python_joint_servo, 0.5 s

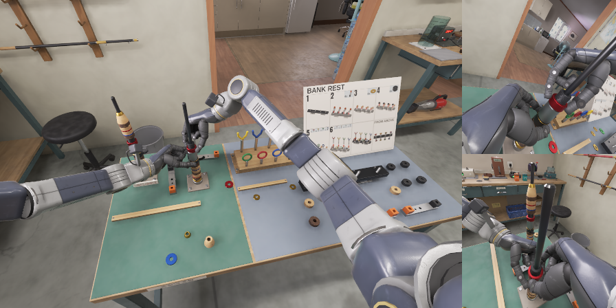R joints 11 71 -48 44 85 -76 -15, 620 2 185, -35 35 -87, 70 71 0, 16, tips 15 25 125, 15 69 125, 6 43 74, -10 40 66, -22 40 59. L joints 28 83 -129 64 51 28 117, 619 10 128, -9 -92 -38, -100 10 0, 14, tips 15 -26 125, 15 -65 126, 6 -45 63, -10 -43 56, -22 -42 50. Torso joints 584. Base. Head -12 45. Camera 115 -17 645, 69 -15 -71, -21 -98 0
right.servo_j([0.189, 1.232, -0.846, 0.761, 1.480, -1.323, -0.270])
right.gripper.move(0.016)
right.move_thumb(0.015, 0.025, 0.125)
right.move_index(0.015, 0.069, 0.125)
right.move_middle(0.006, 0.043, 0.074)
right.move_ring(-0.010, 0.040, 0.066)
right.move_little(-0.022, 0.040, 0.059)
left.servo_j([0.490, 1.456, -2.246, 1.114, 0.893, 0.492, 2.038])
left.gripper.move(0.014)
left.move_thumb(0.015, -0.026, 0.125)
left.move_index(0.015, -0.065, 0.126)
left.move_middle(0.006, -0.045, 0.063)
left.move_ring(-0.010, -0.043, 0.056)
left.move_little(-0.022, -0.042, 0.050)
torso.move(0.584)
base.move(0.000, 0.000, 0.000)
head.move(-0.208, 0.787)

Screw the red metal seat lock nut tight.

right.servo_j([0.355, 1.030, -1.018, 1.409, 0.739, -1.151, 0.967])
right.gripper.move(0.000)
right.move_thumb(0.017, 0.042, 0.120)
right.move_index(0.017, 0.053, 0.121)
right.move_middle(0.006, 0.043, 0.070)
right.move_ring(-0.010, 0.040, 0.062)
right.move_little(-0.021, 0.041, 0.056)
left.servo_j([0.491, 1.456, -2.247, 1.114, 0.893, 0.493, 2.039])
left.gripper.move(0.000)
left.move_thumb(0.017, -0.040, 0.122)
left.move_index(0.018, -0.048, 0.121)
left.move_ring(-0.010, -0.043, 0.055)
